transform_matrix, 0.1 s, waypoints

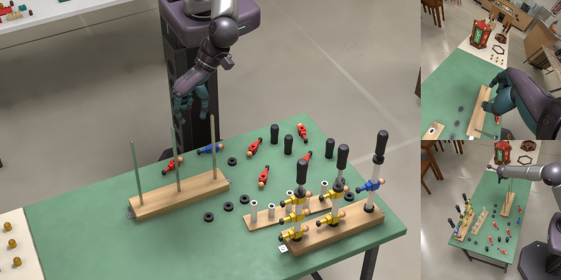R 576 -264 364, 21 -2 -98, -11 -99 0, 24, tips 15 19 124, 16 74 125, 6 43 74, -10 40 66, -21 39 59. Base. Camera 1781 -709 1464, -68 28 -68, 41 91 -4
matrix: 0.972 -0.107 0.209 0.576 -0.105 -0.994 -0.021 -0.264 0.210 -0.001 -0.978 0.364; gripper: 0.024; thumb: 0.015 0.019 0.124; index: 0.016 0.074 0.125; middle: 0.006 0.043 0.074; ring: -0.010 0.040 0.066; little: -0.021 0.039 0.059
base: 0.000 0.000 0.000

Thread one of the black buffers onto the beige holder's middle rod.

matrix: 0.903 -0.363 0.230 0.589 -0.352 -0.932 -0.088 -0.234 0.247 -0.001 -0.969 0.251; gripper: 0.027; thumb: 0.015 0.018 0.124; index: 0.015 0.076 0.126; middle: 0.006 0.044 0.075
